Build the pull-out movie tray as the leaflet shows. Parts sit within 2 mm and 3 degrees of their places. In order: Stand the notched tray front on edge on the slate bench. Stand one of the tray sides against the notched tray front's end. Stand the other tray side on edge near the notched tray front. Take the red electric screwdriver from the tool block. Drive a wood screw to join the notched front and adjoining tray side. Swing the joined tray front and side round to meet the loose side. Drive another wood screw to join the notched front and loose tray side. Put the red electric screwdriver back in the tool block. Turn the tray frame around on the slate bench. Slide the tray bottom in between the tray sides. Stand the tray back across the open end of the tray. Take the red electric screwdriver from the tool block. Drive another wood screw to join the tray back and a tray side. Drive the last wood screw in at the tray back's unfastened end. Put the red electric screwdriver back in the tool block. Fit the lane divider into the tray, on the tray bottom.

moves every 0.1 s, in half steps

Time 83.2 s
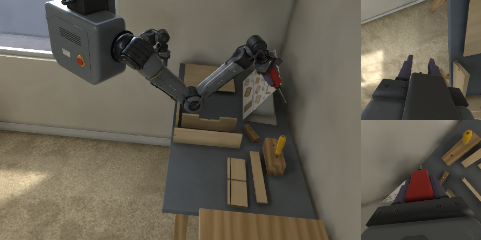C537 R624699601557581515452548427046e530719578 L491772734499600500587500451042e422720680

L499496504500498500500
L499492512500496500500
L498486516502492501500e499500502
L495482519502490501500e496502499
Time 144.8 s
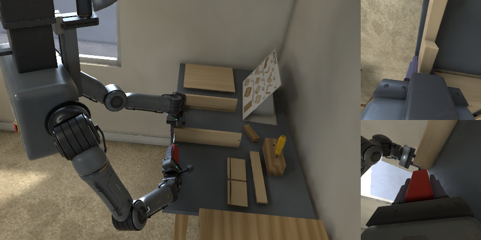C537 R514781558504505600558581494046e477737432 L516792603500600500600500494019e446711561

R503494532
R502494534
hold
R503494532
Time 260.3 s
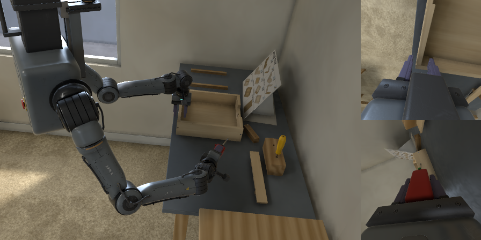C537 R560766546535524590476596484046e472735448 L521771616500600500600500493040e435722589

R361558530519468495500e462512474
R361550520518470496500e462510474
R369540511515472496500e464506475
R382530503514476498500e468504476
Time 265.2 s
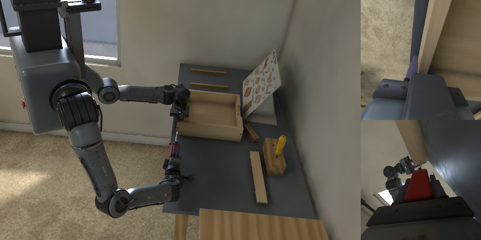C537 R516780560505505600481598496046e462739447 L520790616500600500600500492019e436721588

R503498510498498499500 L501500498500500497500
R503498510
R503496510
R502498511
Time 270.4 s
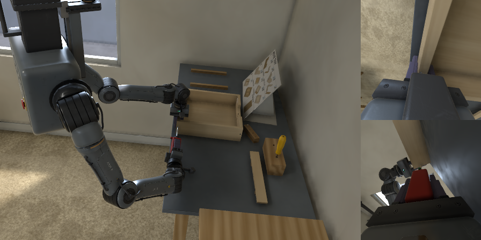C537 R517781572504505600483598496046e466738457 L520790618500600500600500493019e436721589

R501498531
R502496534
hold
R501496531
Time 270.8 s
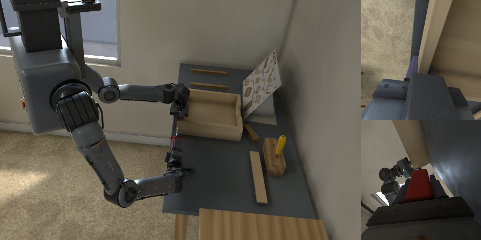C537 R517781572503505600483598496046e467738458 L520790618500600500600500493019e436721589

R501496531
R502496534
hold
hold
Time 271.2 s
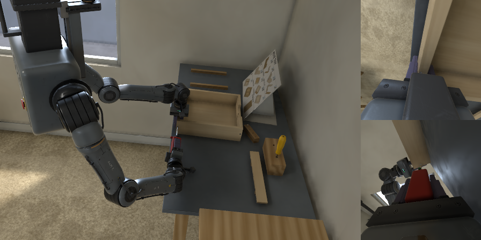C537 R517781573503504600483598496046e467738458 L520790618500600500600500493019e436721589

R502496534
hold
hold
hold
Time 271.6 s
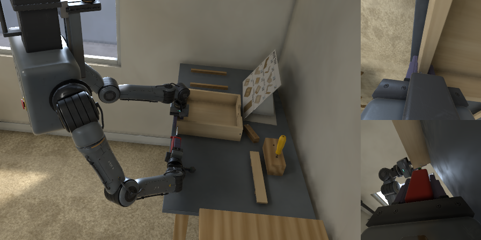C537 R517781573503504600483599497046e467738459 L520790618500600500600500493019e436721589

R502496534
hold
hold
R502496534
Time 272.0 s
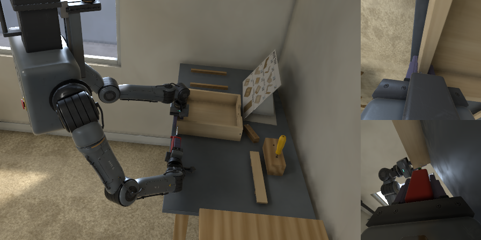C537 R517781574503504600483599497046e468738459 L520790618500600500600500493019e436721589

hold
hold
R502496534
hold
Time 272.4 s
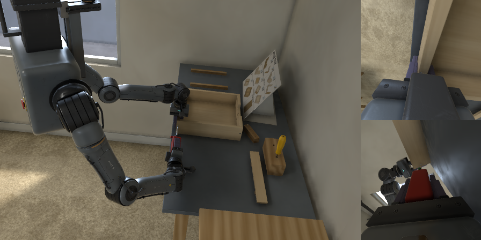C537 R517781574503504600484599497046e468738459 L520790619500600500600500492019e436721589

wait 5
R501494536
hold
hold
R502496534
hold
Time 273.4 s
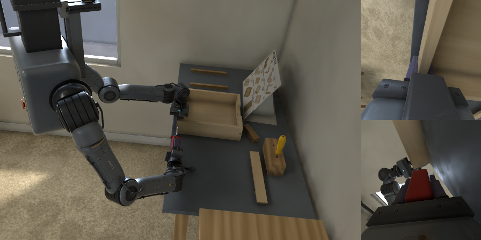C537 R517781574503504600484599497046e468738459 L520790619500600500600500492019e436721589

hold
R500494520
R499492504
R496492479
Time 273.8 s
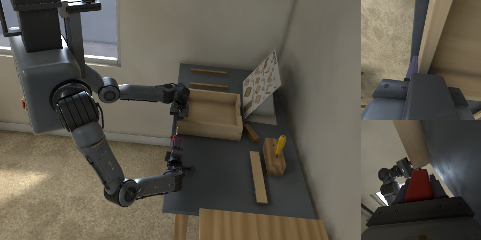C537 R517781573504505600484599495046e467738458 L520790618500600500600500492019e436721588

R497492455
R508486443500502503500
R526480442496504502500 L502500497500502497521
R561468453489508504500
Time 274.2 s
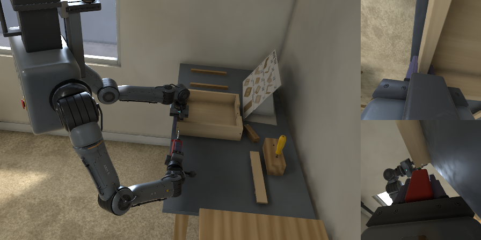C537 R519778563506507600481598494046e464738448 L520790616500600500600500493019e435722588

R593456463482510507500
R615444472480514507500
R621440474477518507500 L502498497
R617440476476518509500e555476504 L500484500
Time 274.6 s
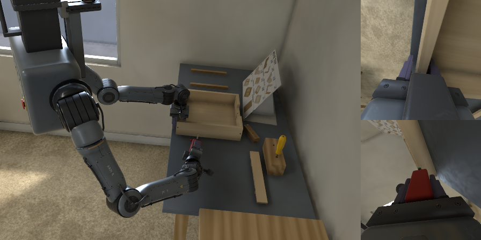C537 R542767556516523596474595481046e473734445 L520790616501600500600499493040e435722587

R613438473478518509500 L500468503
R607436471478520509500 L502444501
R603438467477520507500 L500428500
R598438467477520507500 L500426500
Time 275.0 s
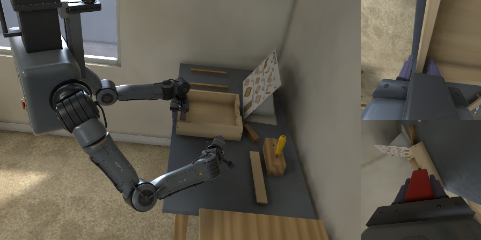C537 R566754549527541587464588469046e486726446 L520779616502600500600498493040e433724588

R594438466477520507500 L500432503
R588438464480520507500 L502450501
R583438460480520507500 L500470500
R575438457478520506500 L498486499
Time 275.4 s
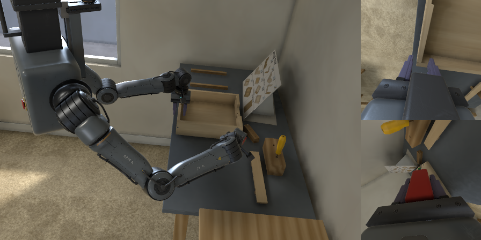C537 R586740541536557574454580461046e500714449 L520767616501600500600499493040e434723589

R570436458478522506500
R565436457478522506500
R562434454479522504500
R556436452479522504500
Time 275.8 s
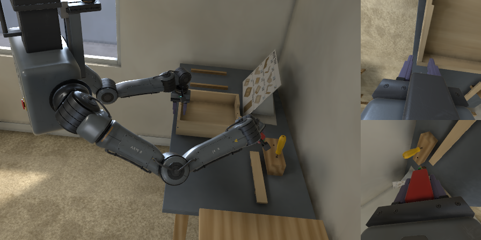C537 R601726531545570556444571457046e510700453 L520767616501600500600499493040e434723589

R550436450479522504500
R545434451479522504500
R540434450479522504500
R534438448480522503500
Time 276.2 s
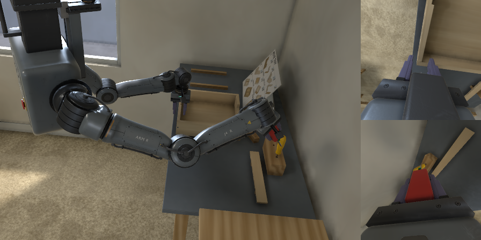C537 R611713520550579536434561457046e517684458 L520767616501600500600499493040e434723589

R528442451483520502500
R518456463486516502500
R511470478490510500500
R504488491
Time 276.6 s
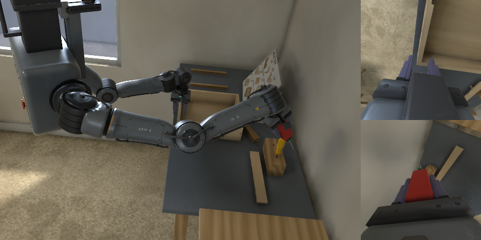C537 R615703512552583521428556459046e520673461 L520767616501600500600499493040e434723589

hold
R500500500500500500500
hold
hold
hold
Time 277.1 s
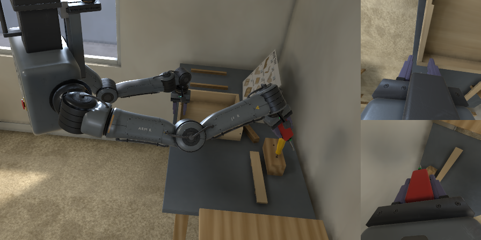C537 R615703511552583520428556459046e520673461 L520767616501600500600499493040e434723589

B502502500
B506507501
B512514501
B518522502
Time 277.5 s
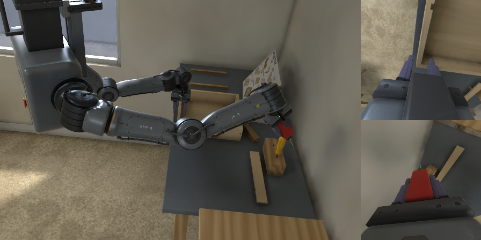C537 R616703515552583520428556459046e521673465 L520767619501600500600499493040e434723593

B524529503
B529534503
B533539503
R502496501 B537544504
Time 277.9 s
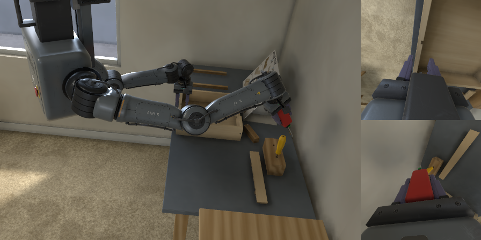C537 R620703536552583521428556458046e526673485 L524767639501600500600499494040e438723612

B540548504
B542551504
B543552505
B543552505
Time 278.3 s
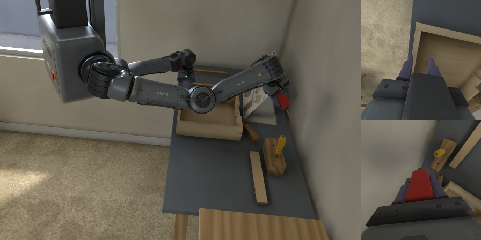C537 R626703568552583522429556457046e532673515 L528767670501600500600499495040e443723641

B542550504
B541548504
B538546504
B534542504
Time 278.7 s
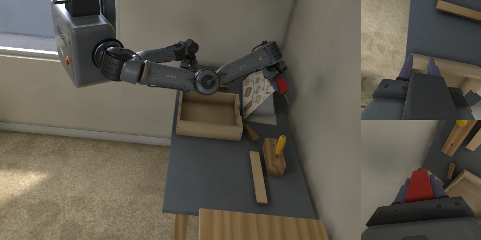C537 R632702598552583522429556456046e538673545 L532767699501600500600499496040e447723669

B530537503
B526530503
B521524502
B515517501
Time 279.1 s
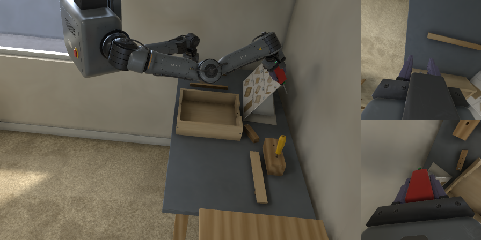C537 R635703619551583523430556456046e542673564 L535767718501600500600499497040e450723687

B508510501
B503504501
hold
hold
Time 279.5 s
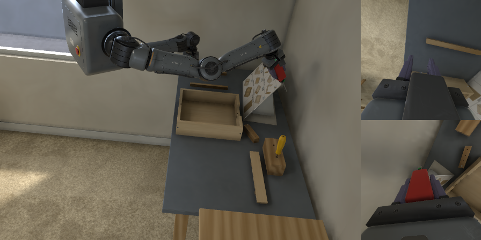C537 R635703622551583523430556455046e543673567 L535767722501600500600499497040e450723691

hold
hold
hold
hold
R504498501499500502500
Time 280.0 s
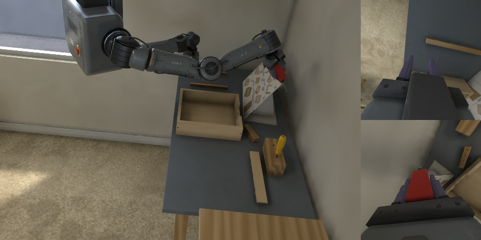C537 R635703622551583523430556455046e543673567 L535767722501600500600499497040e450723691

R508498503
R510496507499502504500e501488521
R510498507498502506500e500484530
R511500508497500508500e500478533
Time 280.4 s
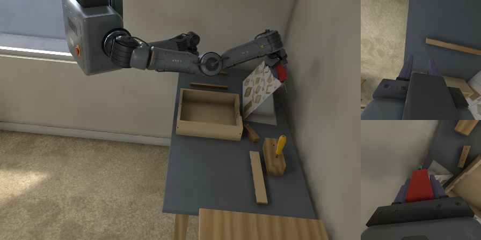C537 R637703623548585521428552455046e543670572 L535767722501600500600499498040e450723691

R512502507497502508500e499472532
R512506507496504509500e500468533
R514508505496504512500e496470535
R509516504495504516500e496476535
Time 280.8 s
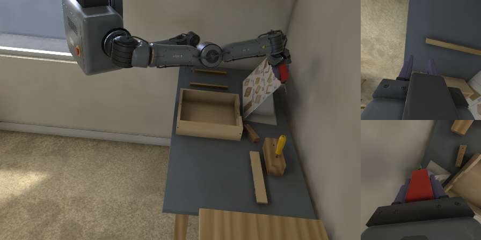C537 R640705625540590517422543455046e542663580 L535767722501600500600499498040e450723691

R503524500492504517500e495486529
R497532498492504517500e497496523
R491540496494504518500e495506519
R476558495493502522500e495524516
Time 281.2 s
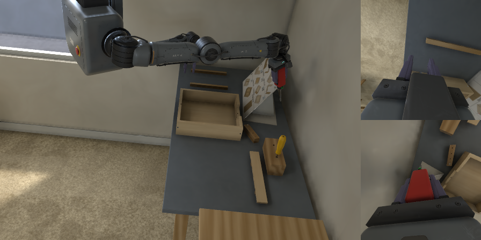C537 R639712624529595512416531455046e541661585 L535767722501600500600499498040e450723691

R454584491491500528500e494558515
R442588494489498527500e488582513
R446568499493496520500e483586509
R452554501494496515500e478582509
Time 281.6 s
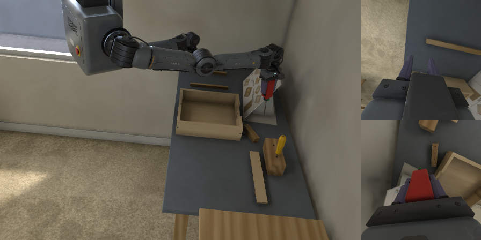C537 R626731623509599506413510452046e539677588 L535767722501600500600499498040e450723691

R454544501495496514500e476572512
R456540505497496510500e479560511
R461534505498496509500e478550509
R468526503497498508500e481538508
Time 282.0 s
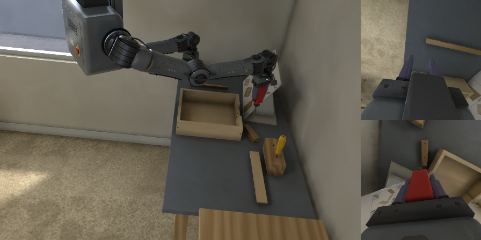C537 R617740624500600503414502450046e533691590 L535767722501600500600499497040e450723691

R476516502498498506500e487526508
R486508502498498503500e492516504
hold
hold
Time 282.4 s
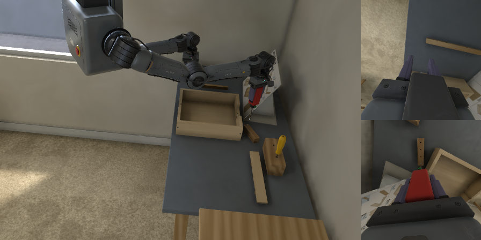C537 R614742624498600502414499449046e531695591 L535767722501600500600499497040e450723691

hold
hold
R500504500
R500512500
R498522499
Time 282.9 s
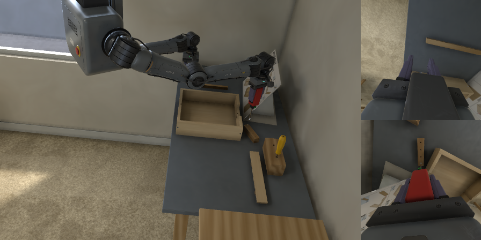C537 R614743624498600502414499449046e531695591 L535767722501600500600499497040e450723691

R497526498
R497522498
R500514500
R502512501
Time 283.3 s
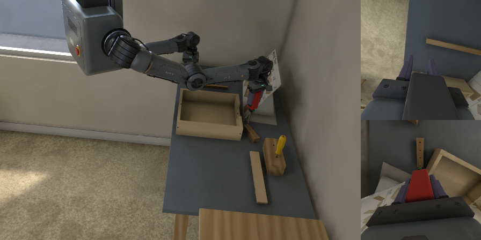C537 R613748624498600502414500449046e531697590 L535767722501600500600499498040e450723691

R500510500
R500506500
R500506500
hold
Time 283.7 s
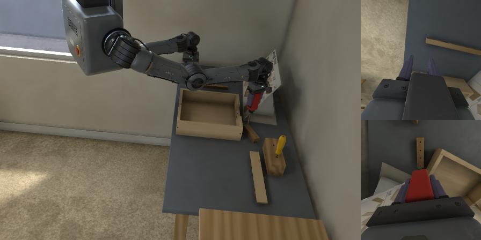C537 R614750624498600502414500449046e531697590 L535767722501600500600499498040e450723691

hold
hold
R498502499
R498490499
